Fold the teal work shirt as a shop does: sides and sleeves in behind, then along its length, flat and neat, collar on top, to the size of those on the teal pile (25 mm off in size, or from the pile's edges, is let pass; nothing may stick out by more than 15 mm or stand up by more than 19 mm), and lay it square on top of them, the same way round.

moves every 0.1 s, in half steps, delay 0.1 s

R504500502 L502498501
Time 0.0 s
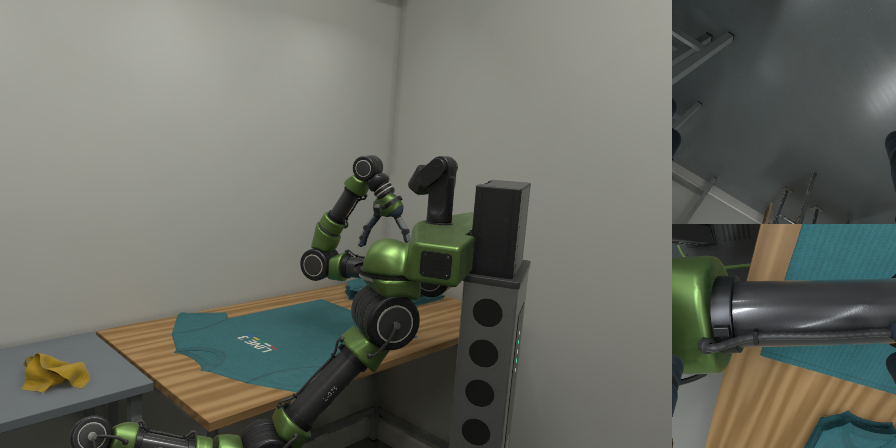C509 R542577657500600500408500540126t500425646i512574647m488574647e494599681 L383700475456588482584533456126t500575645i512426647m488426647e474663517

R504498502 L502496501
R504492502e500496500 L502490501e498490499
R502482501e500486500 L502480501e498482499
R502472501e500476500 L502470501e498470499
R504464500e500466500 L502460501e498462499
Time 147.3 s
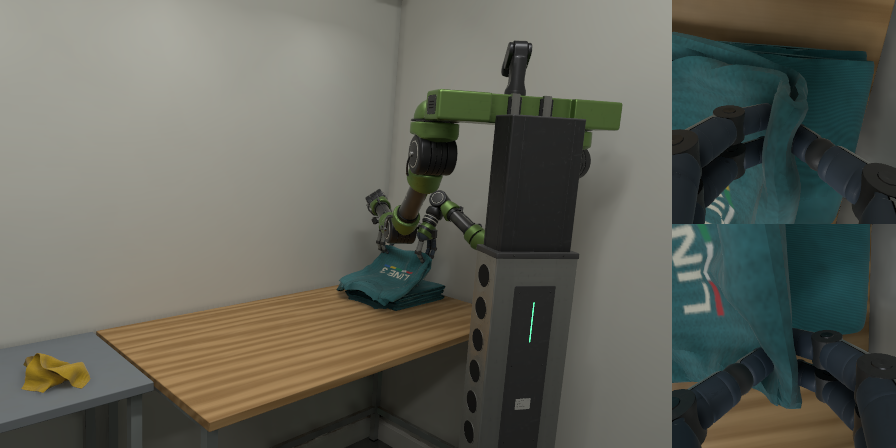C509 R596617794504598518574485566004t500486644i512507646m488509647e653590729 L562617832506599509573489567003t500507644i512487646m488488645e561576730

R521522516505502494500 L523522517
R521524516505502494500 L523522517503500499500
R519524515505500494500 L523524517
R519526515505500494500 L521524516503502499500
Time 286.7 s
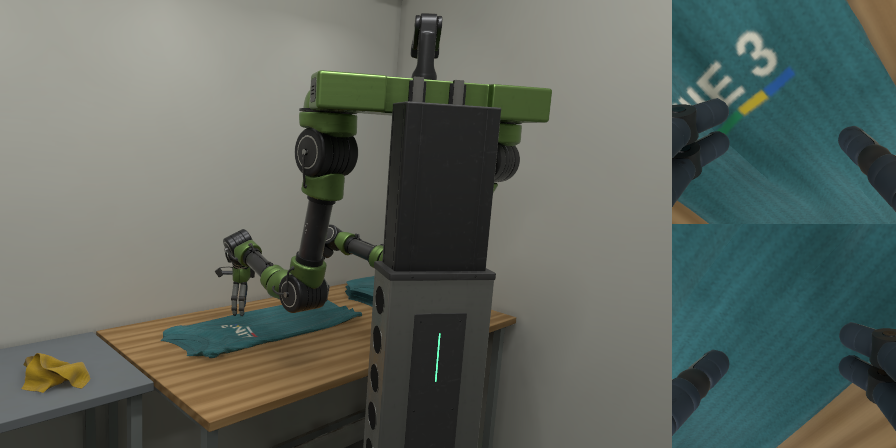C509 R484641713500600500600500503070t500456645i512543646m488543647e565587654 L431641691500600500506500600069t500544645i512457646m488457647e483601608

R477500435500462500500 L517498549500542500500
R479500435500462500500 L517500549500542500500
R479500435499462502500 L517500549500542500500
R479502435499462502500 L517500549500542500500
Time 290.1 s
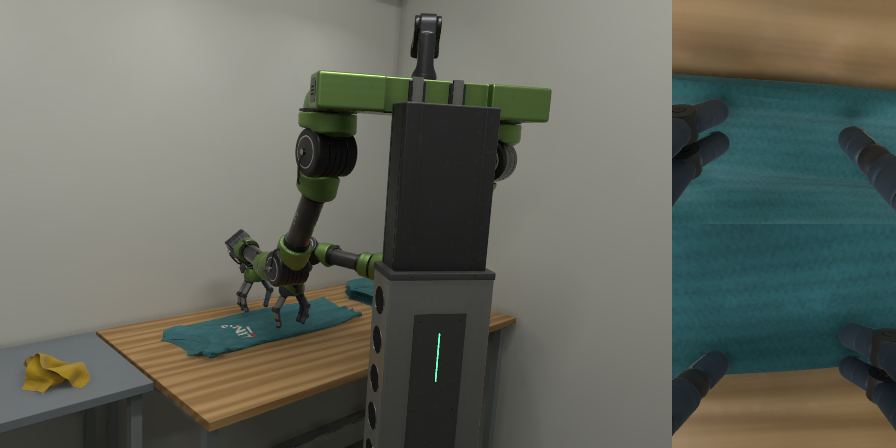C509 R472649680500600500574500568070t500456645i512543646m488543647e558587646 L438648716500600500574500568069t500544645i512457646m488457647e472592631

R503522497 L504520495
R502524496 L504522495
R502524496 L503522497
R502522496 L502522496
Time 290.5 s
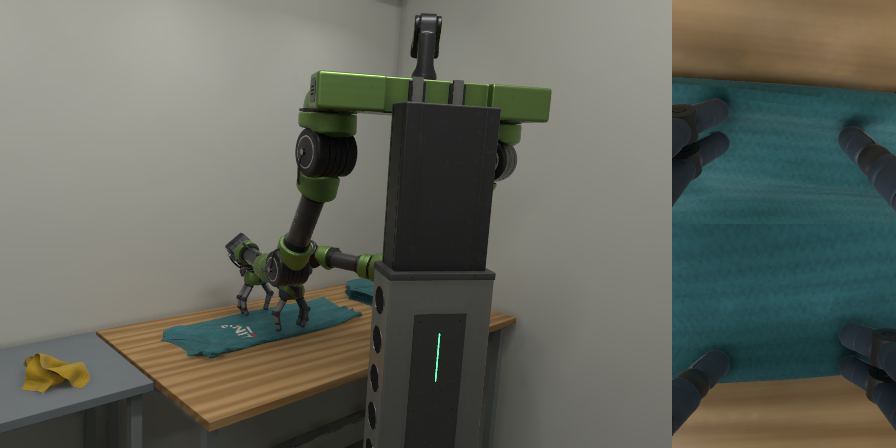C509 R472652680500600500574500567070t500456645i512543646m488543647e558587646 L438652716500600500574500568069t500544645i512457646m488457647e472592631

R503518499 L502520496
R503514499 L502514496
R503510499 L503510497
hold
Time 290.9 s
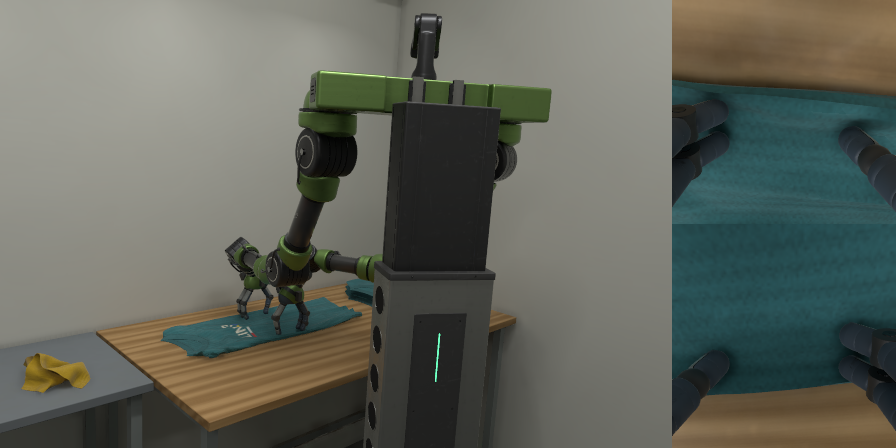C509 R472655680500600500574500567070t500456645i512543646m488543647e558587646 L438655716500600500574500568069t500544645i512458646m488458647e472592631

hold
hold
Rt500504500i500496500m500496500 Lt500496500i500504500m500504500
Rt500505500i500495500m500495500 Lt500495500i500505500m500505500
Rt500505500 Lt500495500
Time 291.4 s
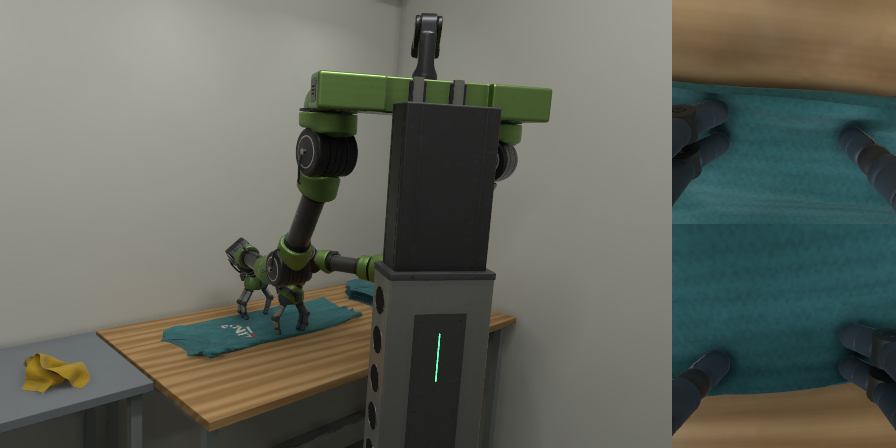C509 R472655680500600500574500567067t500458645i512541646m488542647e557586646 L438655716500600500574500568066t500542645i512459646m488459646e472592631

Rt500505500i500495500m500495500 Lt500495500i500505500m500505500
Rt500505500i500495500m500495500 Lt500495500i500505500m500505500
Rt500505500m500495500 Lt500495500i500505500m500505500
Rt500505500i500495500m500495500 Lt500495500i500505500m500505500
Rt500505500i500495500m500495500 Lt500495500i500505500m500505500
